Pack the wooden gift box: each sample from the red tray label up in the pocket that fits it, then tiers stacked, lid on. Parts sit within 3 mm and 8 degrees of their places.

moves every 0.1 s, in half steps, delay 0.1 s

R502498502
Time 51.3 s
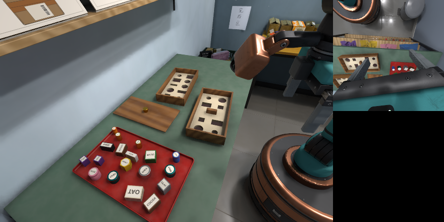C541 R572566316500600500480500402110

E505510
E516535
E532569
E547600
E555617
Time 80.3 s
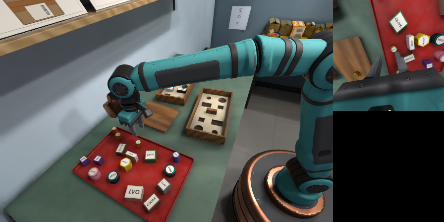C541 R463625355500600501455501411038

R498518492
hold
hold
hold
hold
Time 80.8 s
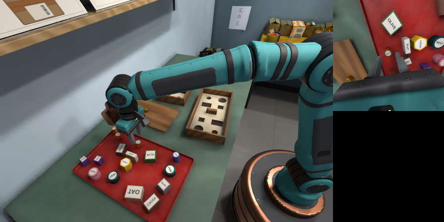C541 R463628353500600500455500411038

hold
hold
R502498504
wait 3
R503516501
R503536501
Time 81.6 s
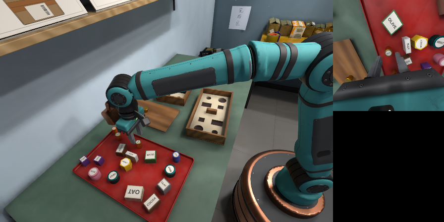C541 R463629354500600500455500411038

R503550501
R503550501
R503536501
R503524501
hold
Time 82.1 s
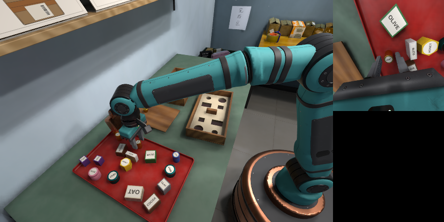C541 R463639354500600500455500411038

hold
R502498499
R502498499500500500462
hold
hold
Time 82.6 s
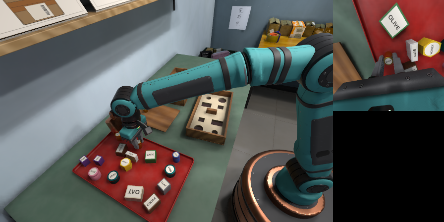C541 R463640354500600500455500411022

hold
R501490502
R501478502
R503454501
R502430499
R511412508
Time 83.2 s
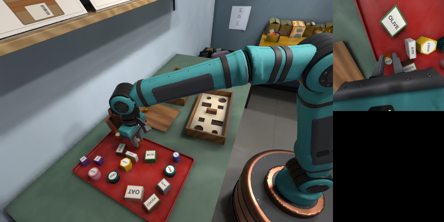C541 R463633354500600500455500411022

R526410520
R550420542
R576434560500498500500
R593454576500496500500
R602470583
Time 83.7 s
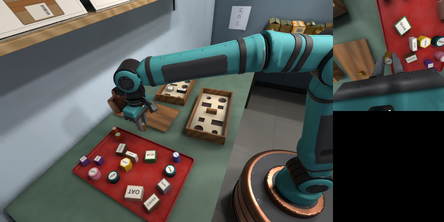C541 R474617363500600500456500410022

R604486584500496500500
R606494584
R606498586502496499500
R606496587
R604496586502496499500
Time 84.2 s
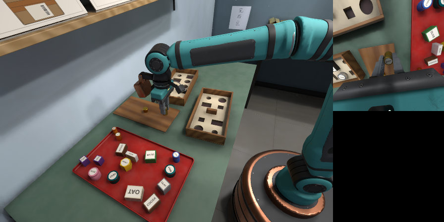C541 R497616382500600500458499409022

R606496586
R605498586502496499500
R607498586502496499500
R605498584
R605498585501496497500
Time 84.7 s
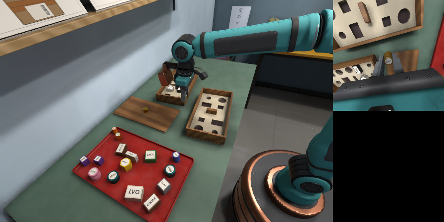C541 R520616402499600500461499408022

R604498586
R606498585502496499500
R600502579
R591510573502498499500
R574520559
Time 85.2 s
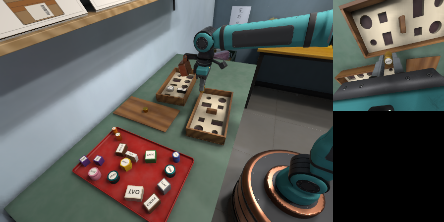C541 R542616420499600500463500407022

R556528547
R538528530
R522526517
R511522506
R504518500500500500500
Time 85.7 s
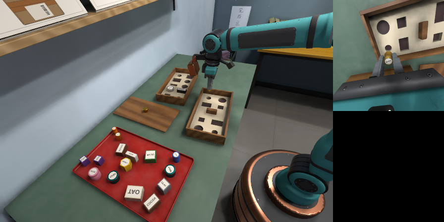C541 R550623427500600500463500407022

R502510499
hold
hold
R501498497
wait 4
R501498497
R500498496
hold
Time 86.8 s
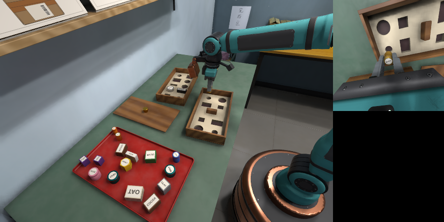C541 R550625427500600500463500407022

hold
hold
R504518499
R504538499
R504550499
R501544497
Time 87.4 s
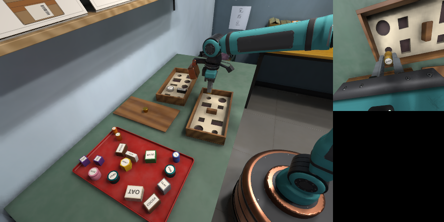C541 R550629427500600500463500407022

R501530497
R501518497
R502510499
R502508499
hold
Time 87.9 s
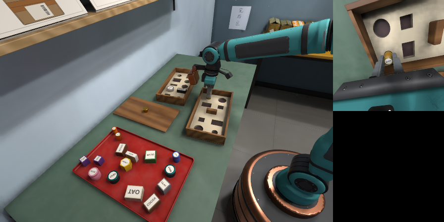C541 R550635427500600500463500407022

R501502497
hold
hold
hold
R502502499
R502508499
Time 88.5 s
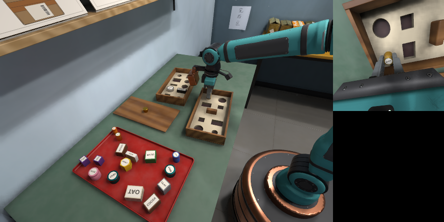C541 R550636427500600500463500407022

R502510499
R501506497500500500510
R501500497500500500509
hold
hold
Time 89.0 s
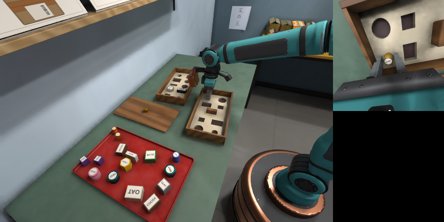C541 R550638426500600500463500407031

hold
R502486499
R502472499
R502450499
R499436496
R480426487
R457428474500498500500
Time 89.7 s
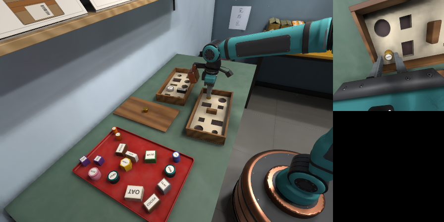C541 R550629426500600500463500407031

R427442458
R406460447500496500507
R392478439500496500500
R390488438500496500500
R388496436499496503500
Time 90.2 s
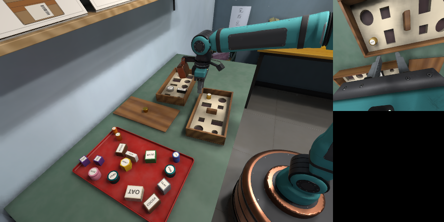C541 R532619417501600500465500406038

R388498435499494503500
R387498435
R388498436500494500500
R387498437
R388500437498494501500
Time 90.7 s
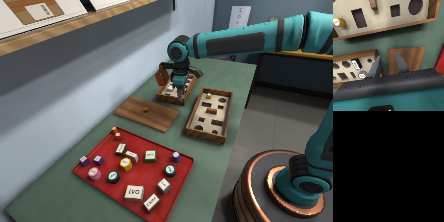C541 R507619403501600500469501405038

R386498436499494503500
R387498436
R388498436501496502500
R389500437500496500500
R388500437498494501500
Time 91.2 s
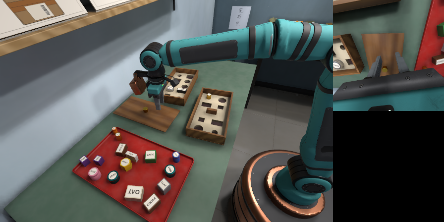C541 R482619389501600500472501404038

R386498437498494501500
R387498438
R388500437501496502500
R391508438
R394518441500496502500
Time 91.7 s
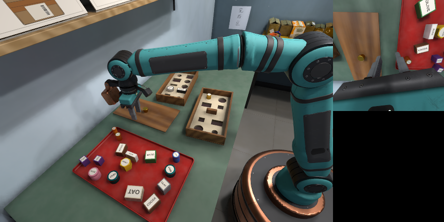C541 R456619375501600500476500403038

R409530449
R428540460
R457538475
R479532489
R493518496
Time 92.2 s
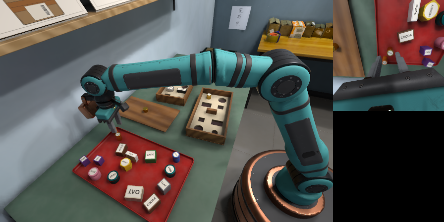C541 R439627366501600501477501403038

hold
hold
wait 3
R502496501
R503496503
hold
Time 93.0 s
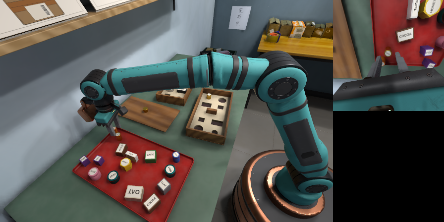C541 R438629365500600500477500403038

hold
hold
R502516500
R502536501
R502550501
R502550501
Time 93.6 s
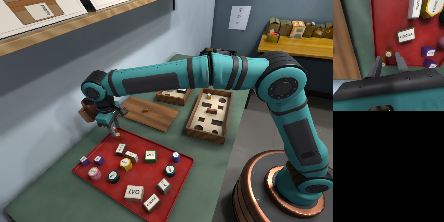C541 R438633366500600500477500403038

R502536500
R502524500
hold
hold
hold
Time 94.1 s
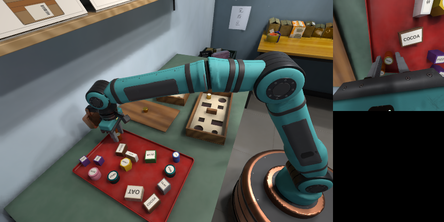C541 R438639366500600500477500403038

R502498500500500500462
hold
hold
hold
R502496500
R502486500
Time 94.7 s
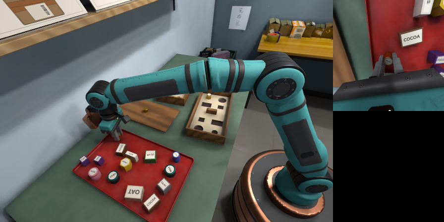C541 R439640366500600500477500403022

R502468500
R502440501
R504418501
R521410501
R543414500
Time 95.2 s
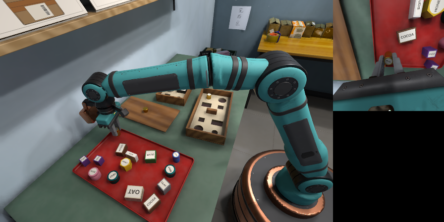C541 R439627366500600500477500403022

R576428500498498500500
R601444501
R619462501500496500500
R627476499500496500500
R627488500500494498500
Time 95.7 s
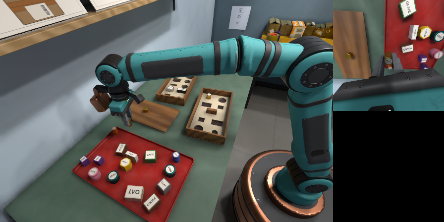C541 R460616366499600500479500402022

R629494499
R629496500500494498500
R628496499
R628496500500494500500
R628498499
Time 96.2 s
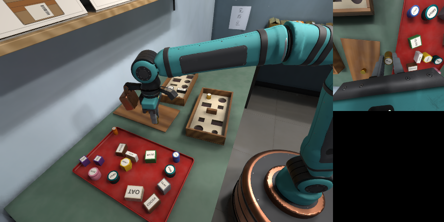C541 R489616366500600499483499402022

R628498500500496500500
R628496499502496500500
R628496499502494500500
R629496498
R629498499500496498500
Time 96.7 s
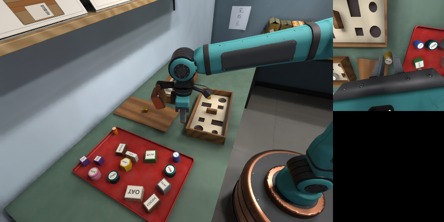C541 R517616365499600500486500401022

R627500499500496498500
R615508499
R601516499
R578524499
R556528499
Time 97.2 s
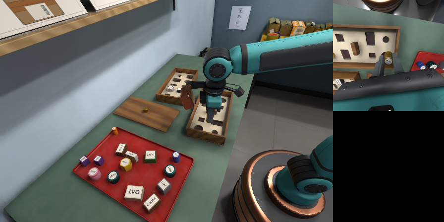C541 R541618365500600500488500401022

R534526500
R518524500
R508518501
R504514500
R502508500
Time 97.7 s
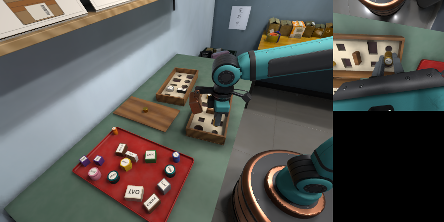C541 R545624365501600500488500401022

hold
hold
hold
R502518500
R504538500
R504550500
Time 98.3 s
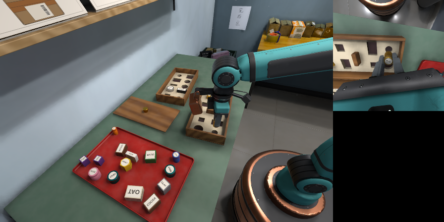C541 R545626365500600500488500401022

R502544500
R502530500
R502520500
R502512498
R502508498
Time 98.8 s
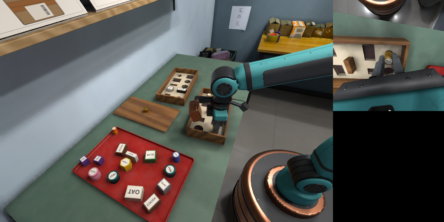C541 R545634365500600500488500401022

hold
hold
hold
R502504500
R500510500
R500510500
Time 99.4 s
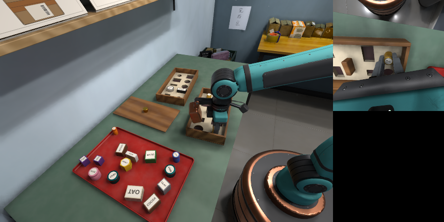C541 R545636365500600500488500401022

R502506500500500500510
R502502500500500500509
hold
hold
R502496500
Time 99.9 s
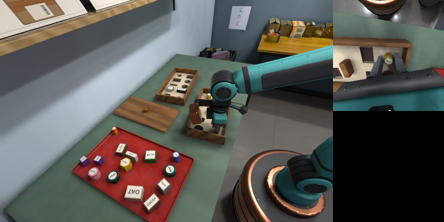C541 R545637365501600500488500401031

R502486500
R502472500
R502452500
R498436500
R480426502500498502500
